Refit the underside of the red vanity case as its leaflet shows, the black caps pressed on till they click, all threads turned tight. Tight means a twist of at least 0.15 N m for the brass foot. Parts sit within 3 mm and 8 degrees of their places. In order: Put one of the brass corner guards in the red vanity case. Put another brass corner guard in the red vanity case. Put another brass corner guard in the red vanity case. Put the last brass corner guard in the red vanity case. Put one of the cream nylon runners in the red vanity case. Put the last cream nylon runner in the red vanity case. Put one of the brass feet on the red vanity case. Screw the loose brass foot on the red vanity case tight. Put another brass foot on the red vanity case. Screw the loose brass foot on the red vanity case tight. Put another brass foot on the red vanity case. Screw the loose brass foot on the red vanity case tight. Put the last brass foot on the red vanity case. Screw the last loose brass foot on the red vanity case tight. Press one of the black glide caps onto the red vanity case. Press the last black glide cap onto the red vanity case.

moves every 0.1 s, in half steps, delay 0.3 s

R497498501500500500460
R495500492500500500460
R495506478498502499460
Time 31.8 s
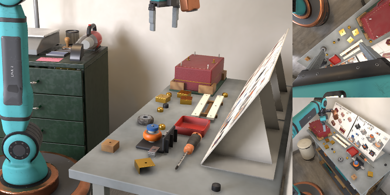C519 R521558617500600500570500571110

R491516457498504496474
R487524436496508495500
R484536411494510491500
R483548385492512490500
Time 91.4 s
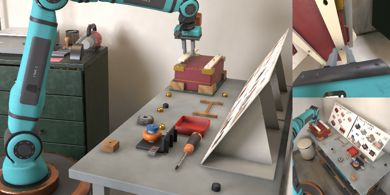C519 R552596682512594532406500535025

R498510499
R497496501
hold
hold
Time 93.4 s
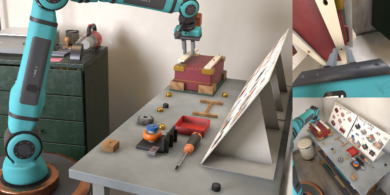C519 R552596682512594532406500535025

R497510501
R497494501
hold
hold
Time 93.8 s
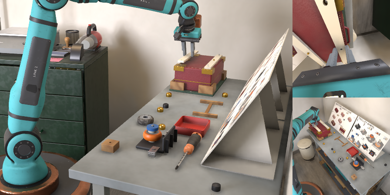C519 R552598682512594532407500536025

hold
hold
hold
R497490501
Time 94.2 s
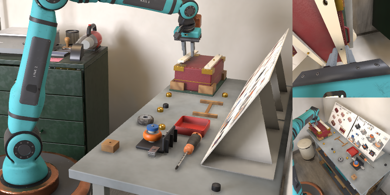C519 R552597682512594532406500535025

R499484502
R499484502
hold
R498494499
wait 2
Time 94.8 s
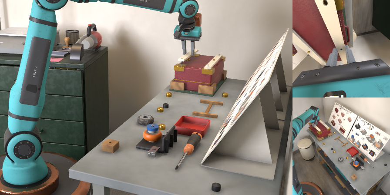C519 R552596682512594532406500535025

hold
hold
R496498500503502499500
R495500497505502499500
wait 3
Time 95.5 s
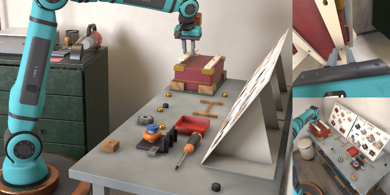C519 R552596682513593533407500536025

hold
R497498501
R496502502
R496506502
R497510501
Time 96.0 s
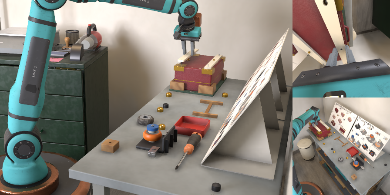C519 R552596682513593534407500536025

R497510501
R498510499
R497510501
R496510500
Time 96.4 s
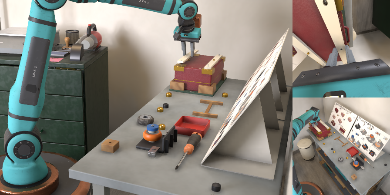C519 R552598682513593534407500536025

R496508500
hold
R498500499
hold
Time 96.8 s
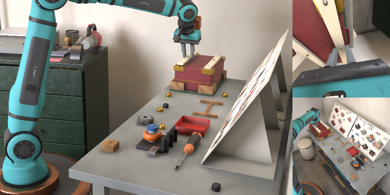C519 R552600682513593534407500536025

hold
R497498501500500500513
hold
hold
hold
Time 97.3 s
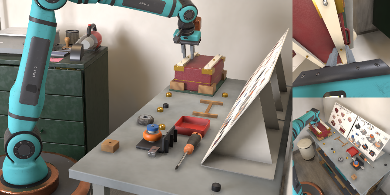C519 R552600682513593534407500536025

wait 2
R494472491498504499500
R486450480497512501500
R468442445496532502500
R447454407493552503500
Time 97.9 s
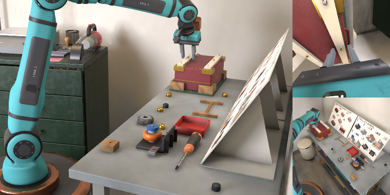C519 R552600682513593534407500537038

R430468376495570501500
R422476359494578499500
R421486356495584497500
R421500356498586496500
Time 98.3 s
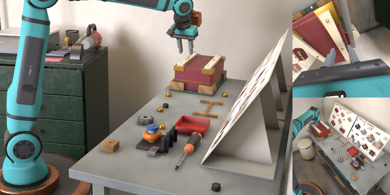C519 R544592667520594527421500562038

R427524367500586493500
R434552378502584489500
R449584406502574489500
R464604432505562489500
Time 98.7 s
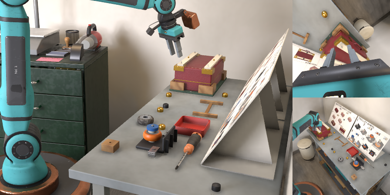C519 R534592647531594515453501588038

R479604461503546490500
R487590478502532492500
R494558491500518496500
hold
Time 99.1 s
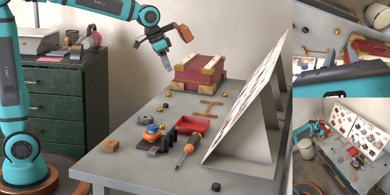C519 R527606634540592505488500599038

hold
hold
hold
R504518500
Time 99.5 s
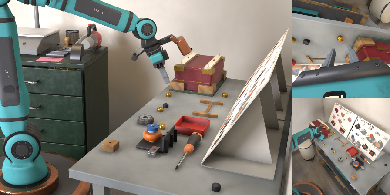C519 R527614633542591502496500600038

R512540500
R516558500
R513560501
R507554500
R503546499
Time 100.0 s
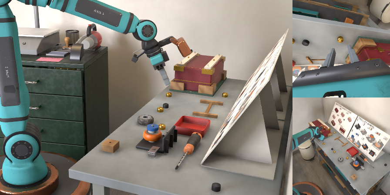C519 R528619633542591501496500600038

R500528500
hold
R497502501
hold
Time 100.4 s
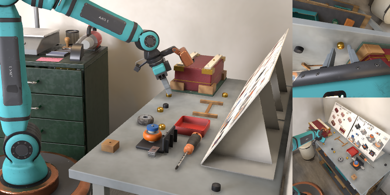C519 R530627633542591502496500600038

hold
R497498501500502500462
hold
hold
hold
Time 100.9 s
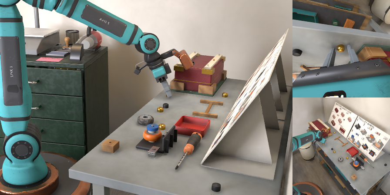C519 R530628633542591501496500600038

hold
hold
hold
hold
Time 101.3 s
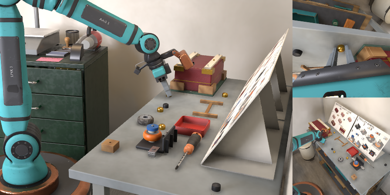C519 R530628633542591501497500600022

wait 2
R497472501500494500500
R499444502500488500500
R500406504499480502500
R503380511501472503500
R509364527500460504500
R522362544500450504500
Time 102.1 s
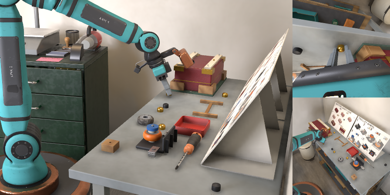C519 R530621634541591503492500600022

R536376571501436503500
R550398591503428499500
R556428604504426498500
R555458599505432496500
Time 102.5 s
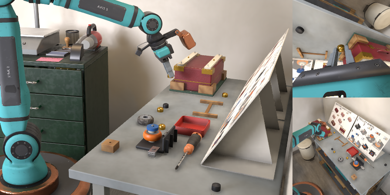C519 R532603638538592511471501596022

R540494573505452496500
R521520543504472498500
R506524518
R499516506501496498500
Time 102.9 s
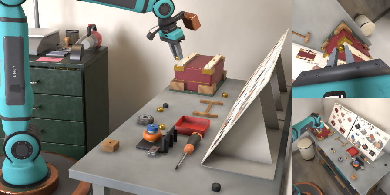C519 R541592653531592525437500578022

hold
hold
hold
R498500499
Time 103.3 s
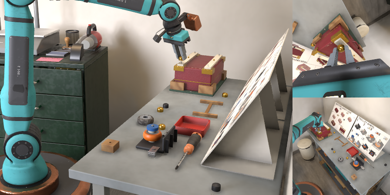C519 R543595657530591529431500572022

R498502499
R498506499
R498508499
R497508501
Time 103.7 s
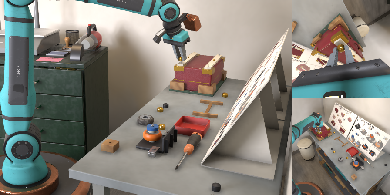C519 R543596657530591529431500572022

R497508501
hold
hold
hold
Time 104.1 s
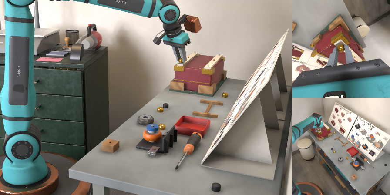C519 R543598657530591529431500572022

R498500499500500500512
hold
hold
R497496501
R496498500490498508500
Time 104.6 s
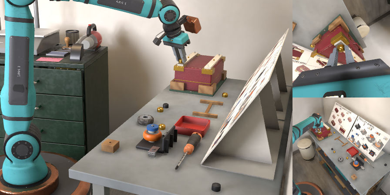C519 R543598657530591529431500572034

R496500500473496526500
R496502500456480539500
R497502498444450546500
R495500497448418536500
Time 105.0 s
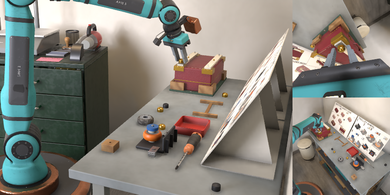C519 R542598657528592527430500572034

R496496495464390520500
R495494497480374509500
R497494498493366503500
R497498501499364502500
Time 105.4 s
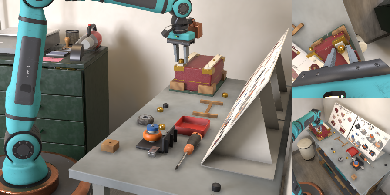C519 R542599657502600502409501542034

R497500501499364502500
R497498501500364500500
R497498501500364500500
R497498501500370500500
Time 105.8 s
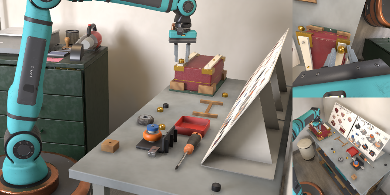C519 R542599656500600500403500477034

R498498499500382500500
R498498499500402500500
R498496499500428500500
R497496501500454500500
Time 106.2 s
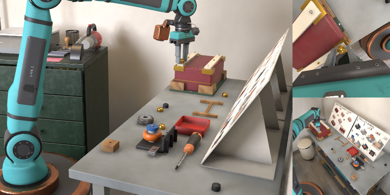C519 R542599656500600500451500413034

hold
hold
hold
hold
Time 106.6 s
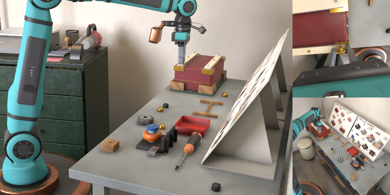C519 R542599656500600501481501402034

R497498501498500499500
hold
hold
R498498499500500500466
hold
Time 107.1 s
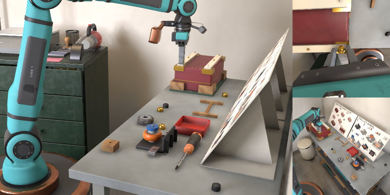C519 R542599656500600500483500401034

hold
hold
R498498499500502500500
R497498501500516500500
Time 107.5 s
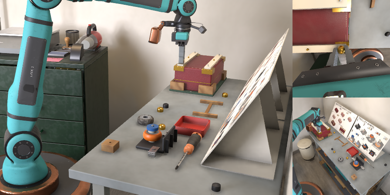C519 R542599656500600500483500401023

R497498501500536500500
R497500501500572500500
R497500501500604500500
R497500501500626500500
R498500499500636500500
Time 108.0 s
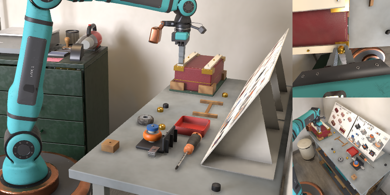C519 R542599656500600500467500406023

R498500499500640500500
R498498499500642500500
R497498501500642500500
R497498501500642500500
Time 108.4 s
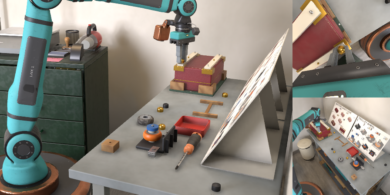C519 R542599656500600500418500443023

R497498501500642500500
R497498501500642500500
R498498499500642500500
R498498499498642499500
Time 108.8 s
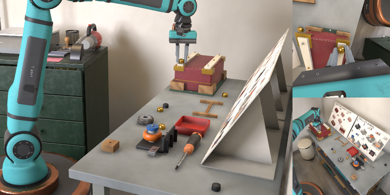C519 R542599656500600500404500528023

R498498499498642499500
R498498499498642499500
R498498499498642499500
R498498499498642499500
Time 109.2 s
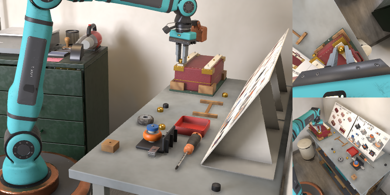C519 R542599656499600500453500588023

R498498499498640499500
R498498499498640499500
R498498499498642499500
R498498499498642499500
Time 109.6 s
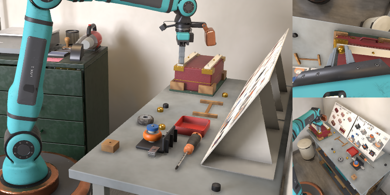C519 R542599656500600501529499596023

R498498499497642501500
R498498499499642502500
R498498499499642502500
R498498499500642500500
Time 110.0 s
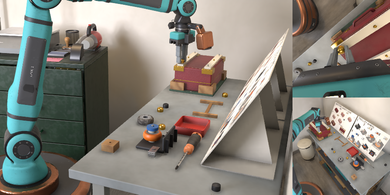C519 R542599657500600501584499555023

R498498499499640502500
R498498499499634502500
R498498499499598502500
hold
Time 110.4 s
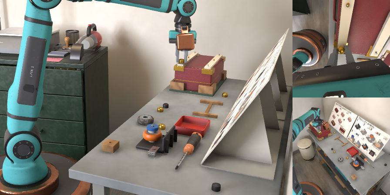C519 R542599657500600500598500479023

hold
hold
hold
hold
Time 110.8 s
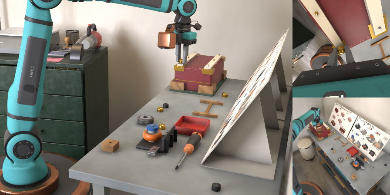C519 R542599656500600500574500433023

R497498498500500500510
hold
hold
R497496501
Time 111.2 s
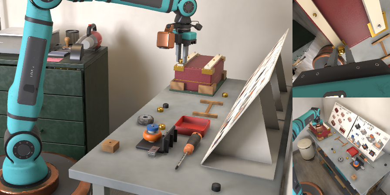C519 R542599656500600500574500432026

R497496501500490500500
R497496501501476498500
R497496501501446498500
R497496501500412500500
R497498501500382500500
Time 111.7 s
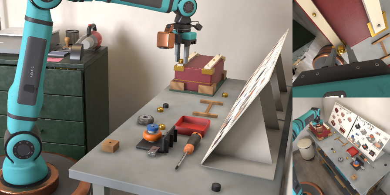C519 R542599656500600500576500435033

R497498501500366500500
R497498501500360500500
R498496499501360498500
R498496499501358498500
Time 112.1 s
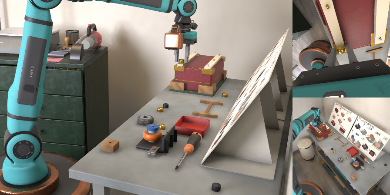C519 R542599656500600500597500476033

R497496498501358498500
R496498500501358498500
R497498501500360500500
R497498501500360500500
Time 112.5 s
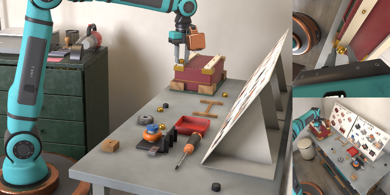C519 R542599656500600500585500552033

R497496501501358498500
R497496501501358498500
R496496500501358498500
R498498499500358500500
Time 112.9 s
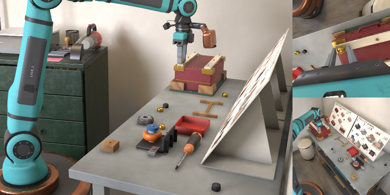C519 R542599656499600500513500599033

R498498499500358500500
R498498499500358500500
R497496501500360500500
R497496501500360500500
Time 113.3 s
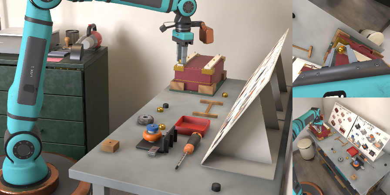C519 R542599656500600500438500579033

R497496501502360501500
R498498499502358501500
R498498499500358500500
R498498499500358500500
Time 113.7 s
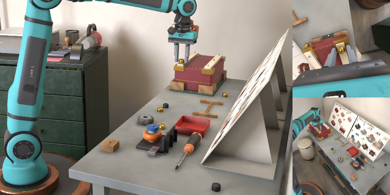C519 R542599656500600500401500512033

R497496501500358500500
R497496501500358500500
R497498501500358500500
R497498501500382500500
